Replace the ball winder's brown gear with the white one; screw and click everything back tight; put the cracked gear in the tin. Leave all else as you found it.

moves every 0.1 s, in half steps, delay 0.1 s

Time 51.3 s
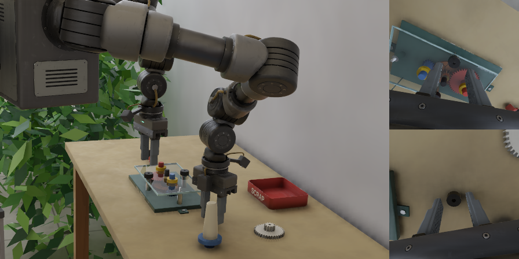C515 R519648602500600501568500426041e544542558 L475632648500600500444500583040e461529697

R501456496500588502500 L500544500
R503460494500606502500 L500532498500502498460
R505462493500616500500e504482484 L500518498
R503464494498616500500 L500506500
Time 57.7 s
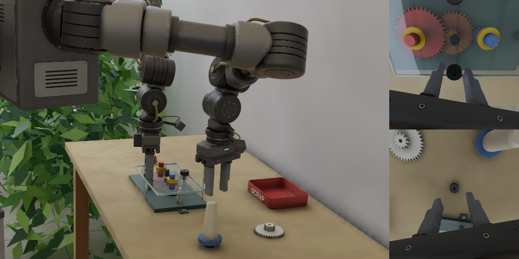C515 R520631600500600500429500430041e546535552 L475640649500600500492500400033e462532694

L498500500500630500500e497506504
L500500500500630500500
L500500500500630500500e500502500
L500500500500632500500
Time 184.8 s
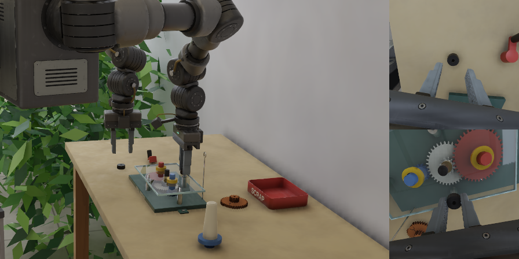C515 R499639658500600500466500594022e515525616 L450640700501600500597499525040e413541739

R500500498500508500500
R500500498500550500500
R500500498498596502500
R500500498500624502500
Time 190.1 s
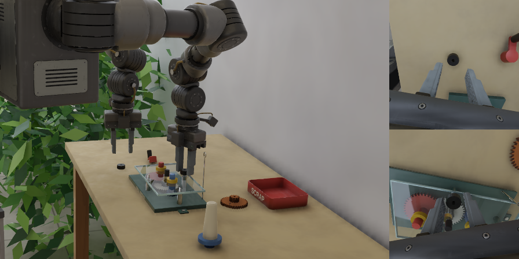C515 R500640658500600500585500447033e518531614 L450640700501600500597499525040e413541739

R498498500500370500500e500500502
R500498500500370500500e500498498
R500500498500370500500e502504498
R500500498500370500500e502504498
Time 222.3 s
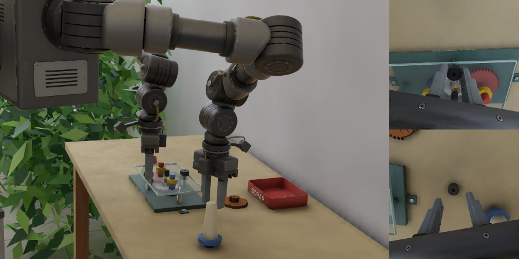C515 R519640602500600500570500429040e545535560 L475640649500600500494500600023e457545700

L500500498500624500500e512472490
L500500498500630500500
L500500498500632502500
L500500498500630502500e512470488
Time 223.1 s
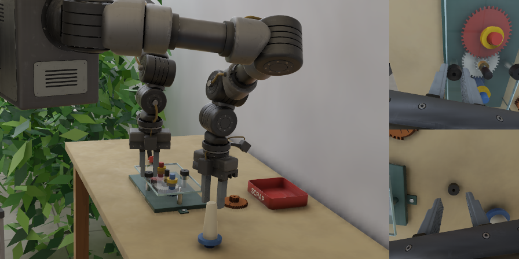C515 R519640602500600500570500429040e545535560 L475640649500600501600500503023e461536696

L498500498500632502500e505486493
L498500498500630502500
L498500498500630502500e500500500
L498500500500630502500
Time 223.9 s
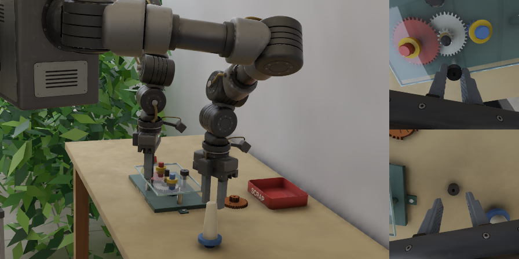C515 R519640602500600500570500429040e545535560 L475640648500600500481500402023e462532694

L498500500500632502500e500500500
L498500500500630502500e500504498
L498500500500632502500
L498500500500630500500e500500500
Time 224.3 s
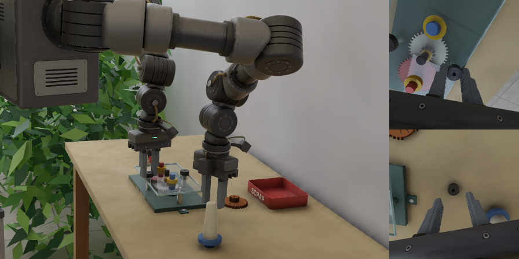C515 R519640602500600500570500429040e545535560 L475640648500600500407500463023e462532694

L498500500500632500500
L498500500500632502500e497508504
L498500500500632502500
L500500500500620502500
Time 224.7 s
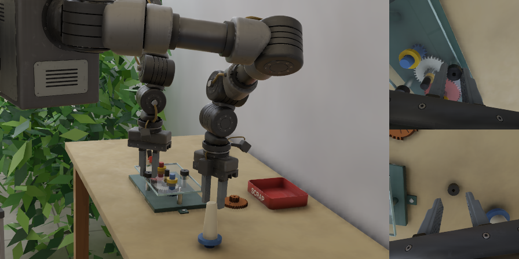C515 R519640602500600500570500429040e545535560 L475640648500600500413500549023e462532694

L500500500500580502500
L500500500500534502500
hold
hold
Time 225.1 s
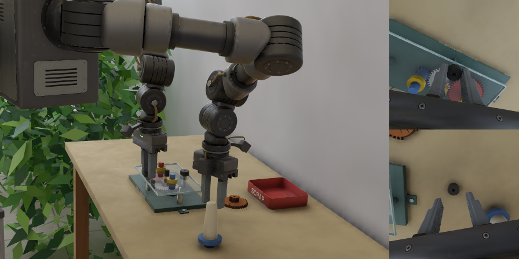C515 R519640602500600500570500429040e545535560 L475640648500600500444500583023e463530693

L500500500500500500510
hold
hold
hold
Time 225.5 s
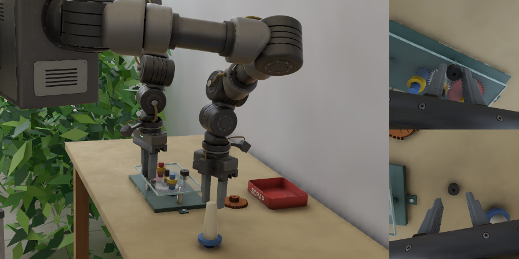C515 R519640602500600500570500429040e545535560 L475640648500600500444500583033e463530693

L498500500502492500500
L498500500502452500500
L498498500500406500500
L500500500500376500500
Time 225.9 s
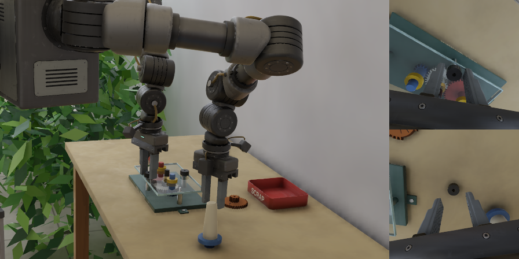C515 R519640602500600500570500429040e545535560 L475640648500600501422499562033e462532694

L502500500500370498500
L500500500500370498500
L500498500500370500500
L500500500500370500500
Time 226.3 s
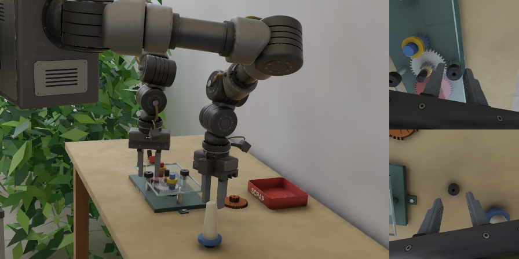C515 R519640602500600500570500429040e545535560 L475640648500600500401500489033e460537697

L500500500500370500500
L500500500502368498500e493522505
L500500500502368500500
L500500500502370500500
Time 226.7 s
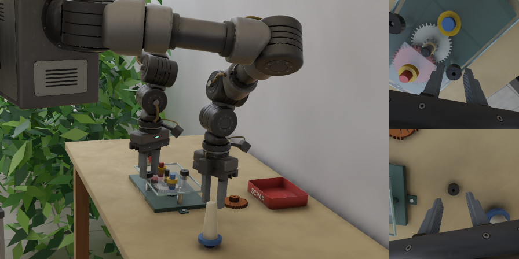C515 R519640602500600500570500429040e545535560 L475640649500600500456500410033e458543699

L498500500500370500500e498506502
L498500500500370498500
L500500500500368498500e502494498
L500500500500368500500e503496496
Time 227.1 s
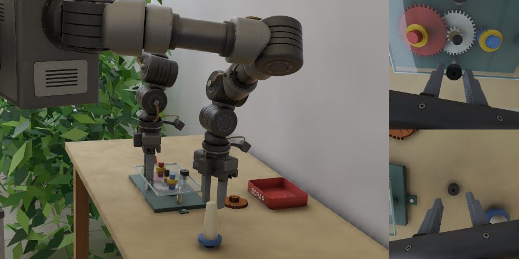C515 R519640602500600500570500429040e545535560 L475640648500600500531500405033e457545700

L502500498500370500500
L500500500500370500500e500502498
L498500500502370500500e500502500
L500498500502368500500e502496498
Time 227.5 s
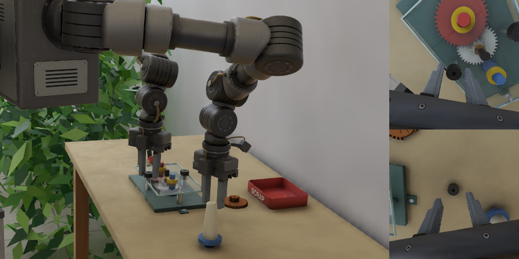C515 R519640602500600500570500429040e545535560 L475640649500600500597500475033e457545700

L498500500500368500500e503496496
L500500500500370500500
L500500500500370500500e502494498
L500500500500368500500
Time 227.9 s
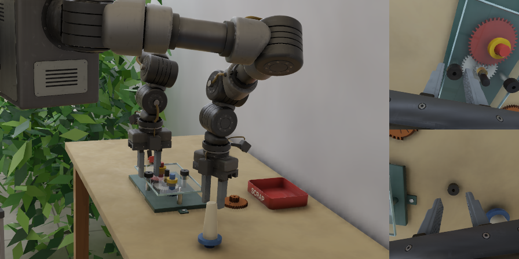C515 R519640602500600500570500429040e545535560 L475640648500600500580500560033e457545700

L500498500500368498500e500502498
L498500500500370500500e500500500
L500500500500378500467
L500500500500418500500
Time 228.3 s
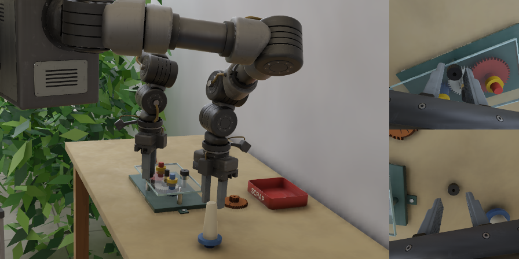C515 R519640602500600500570500429040e545535560 L475640648500600500515500599033e457545700

hold
L498500498500494500500
L498500498500508500500
L498500498500550500500e507484495
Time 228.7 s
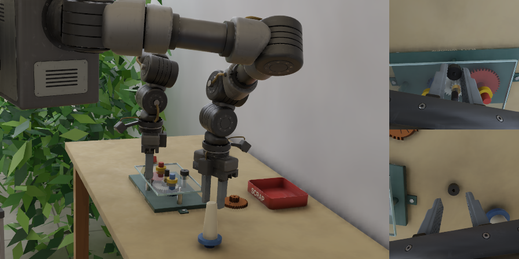C515 R519640602500600500570500429040e545535560 L475640649500600500490500600023e457546700

L498500498500596500500
L498500498500624500500
L498500500500630500500e512470490
L498500500500632502500
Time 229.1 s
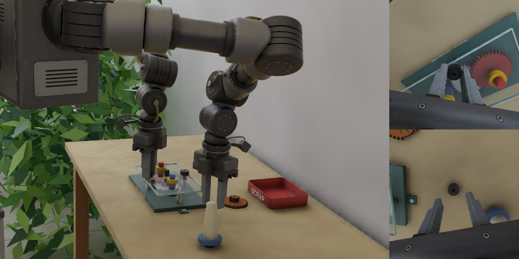C515 R519640602500600500570500429040e545535560 L475640649500600500560500580023e458541699

L498500500500632502500
L498500500500632502500e512470486
L498500500500630502500
L498500500500630502500
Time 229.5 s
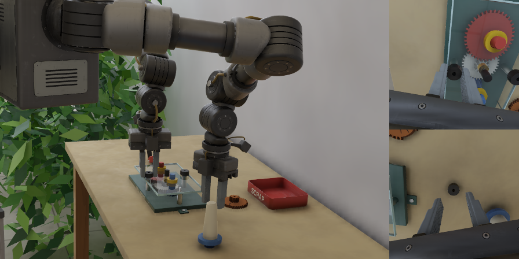C515 R519640602500600500570500429040e545535560 L475640648500600500600500503023e461535696

L498500500500630502500
L500500500500632502500e505490491
L500500500500630502500
L500500500500630502500e503498494
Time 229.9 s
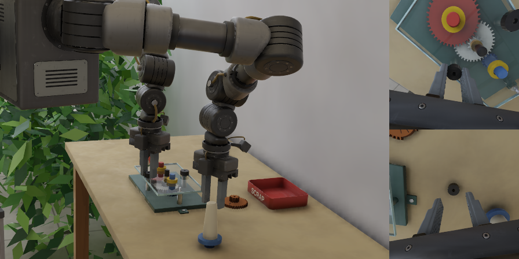C515 R519640602500600500570500429040e545535560 L475640648500600500565500424023e462532695

L500500500500630502500e503496494
L500500500500632500500e500504498
L500500500500632500500e500500500
L500500500500632500500e500504498
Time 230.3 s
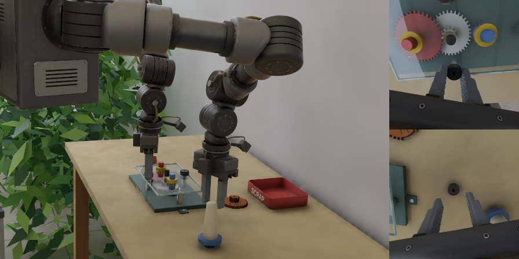C515 R519640602500600500570500429040e545535560 L475640649500600500493500400023e462532694

L500500500500630500500e500500500
L500500498500630500500e500502500
L500500498500632500500e500502500
L500500498500632500500
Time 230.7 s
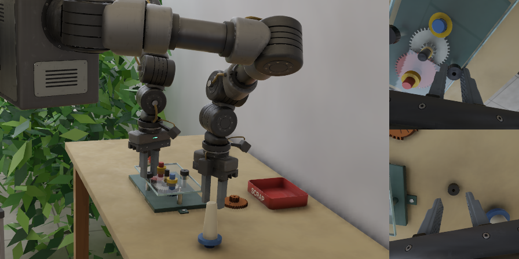C515 R519640602500600500570500429040e545535560 L475640649500600500418500443023e462532694

L500500498500630502500e500502500
L498500498500630502500
L498500498500630502500e497506506
L498500498500632502500
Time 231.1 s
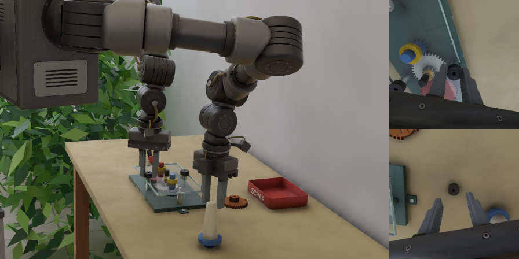C515 R519640602500600500570500429040e545535560 L475640649500600500408500538023e462532694

L498500498500624502500
L498500500500582502500
L498500500500534502500
hold
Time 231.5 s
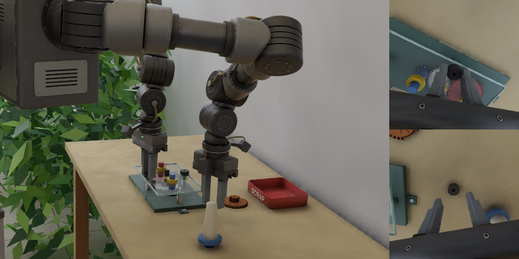C515 R519640602500600500570500429040e545535560 L475640649501600500444500583023e463530693

hold
L498500500500500502510
hold
hold
hold
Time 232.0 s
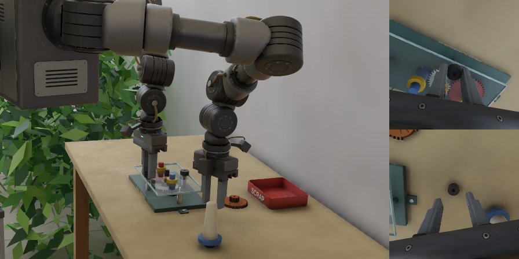C515 R519640602500600500570500429040e545535560 L475640648500600500444500583033e463530693

L500500500502492500500
L500500500502450500500
L500500500500404500500
L500500500500378498500
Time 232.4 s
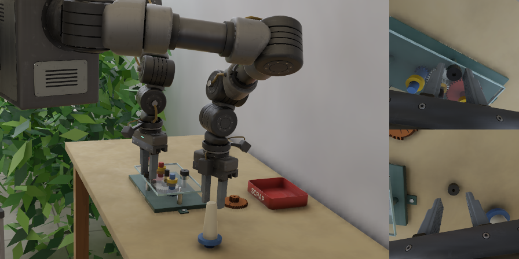C515 R519640602500600500570500429040e545535560 L475640648500600501428499570033e462532694

L500500500500370498500
L500500500500370498500
L500500500500370500500
L500500500500370500500
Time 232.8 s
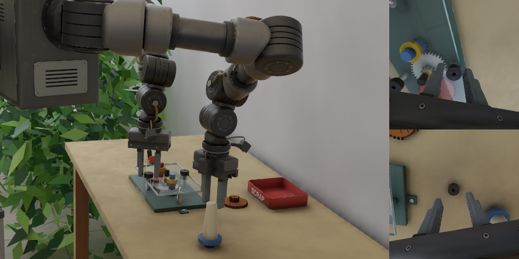C515 R519640602500600500570500429040e545535560 L475640648500600500400500501033e460537697

L500500500500370500500
L500500500500370500500
L500500500502368500500e494522503
L500500500502370498500
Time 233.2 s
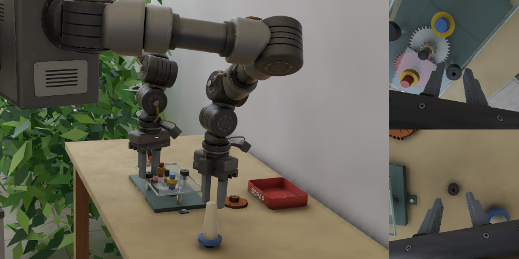C515 R519640602500600500570500429040e545535560 L475640649499600500446500416033e457544700

L500500498502370498500e500502500
L498500500500370500500
L500498500500368500500e502494498
L500500500500368500500e502494498
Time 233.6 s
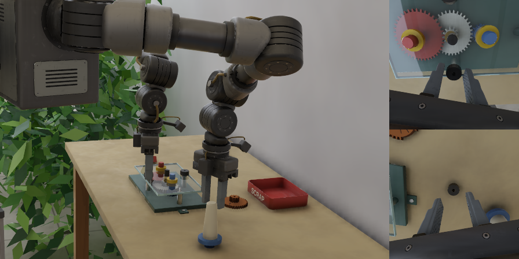C515 R519640602500600500570500429040e545535560 L475640648500600500531500405033e457545700

L500500500500370500500
L500500500500368500500e503496496
L500500500502370500500
L500498500502370500500e505492495
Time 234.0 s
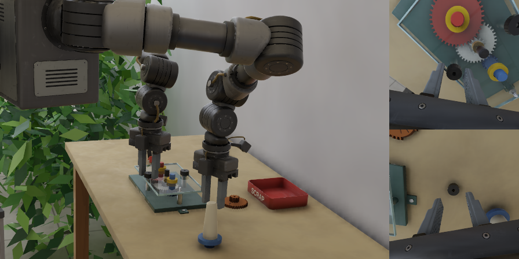C515 R519640602500600500570500429040e545535560 L475640648500600500589500455033e457545700

L498500500500370500500e500500500
L500500500500368498500e500500500
L500500500500368500500e500498502
L500500500500368500500
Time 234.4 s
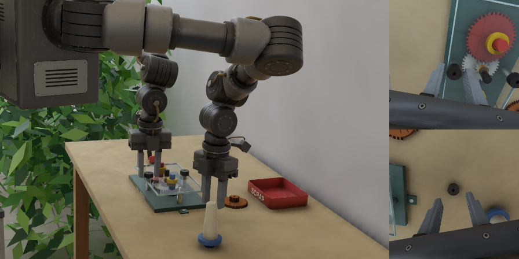C515 R519640602500600500570500429040e545535560 L475640648500600500591500541033e457545700

L500500500500370500500e500502498
L498500500500370500500e503496496
L500498500500378500467
L500500500500420500500
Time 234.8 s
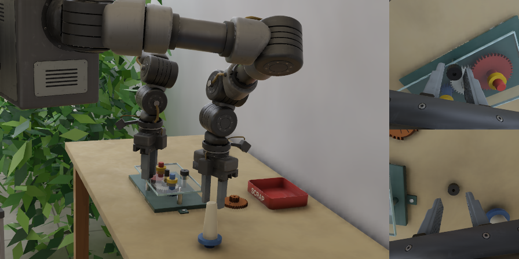C515 R519640602500600500570500429040e545535560 L475640648500600500515500599033e457545700

L500500500500464500500
hold
L498500498500508500500
L498500498500552500500
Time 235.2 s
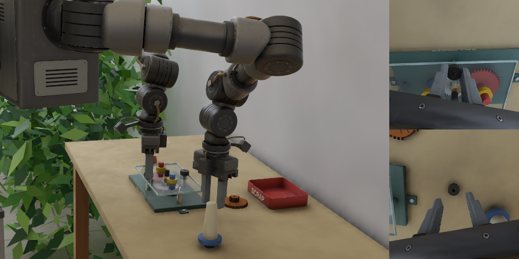C515 R519640602500600500570500429040e545535560 L475640649500600500489500599022e457546700

L498500498500596500500e509478493
L498500500500622500500
L498500500500630500500
L498500500500632500500e514468486
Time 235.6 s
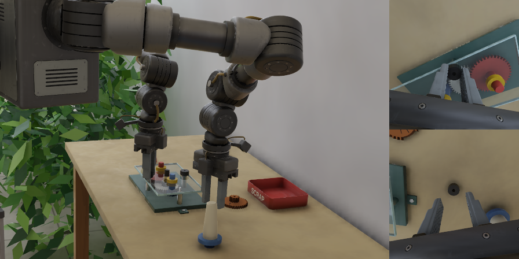C515 R519640602500600500570500429040e545535560 L475640649500600500541500591022e458543699

L498500500500632500500
L498500500500632500500
L498500500500630500500
L498500500500630500500e513470482
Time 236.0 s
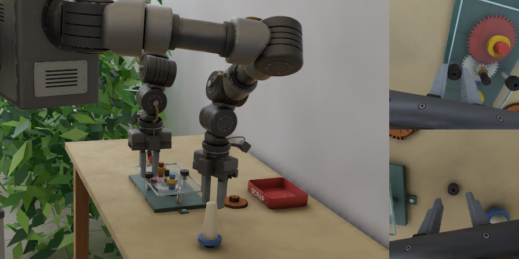C515 R519640602500600500570500429040e545535560 L475640648500600500597500525022e460537697

L500500500500632500500
L500500500500632500500e505486493
L500500500500630500500
L500500500500630500500e500504498
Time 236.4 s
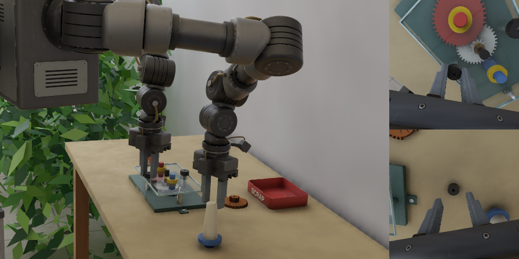C515 R519640602500600500570500429040e545535560 L475640648500600500573500432022e462532694

L500500500500630500500
L500500500500630502500e497508504
L500500500500630502500
L500500500498632502500e497502504
